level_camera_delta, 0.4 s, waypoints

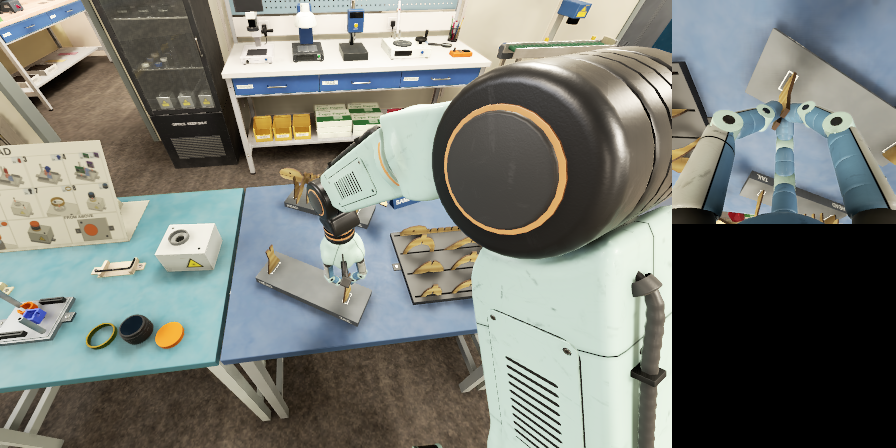R 24 568 363, 11 99 -4, -89 12 43, 0, tips 0 -10 147, 6 5 145, -6 5 145. Base. Camera 662, 0 73 69, 100 0 0

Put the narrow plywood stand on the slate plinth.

R500512499500500499504t500517491i484489488m516489488 B500500500
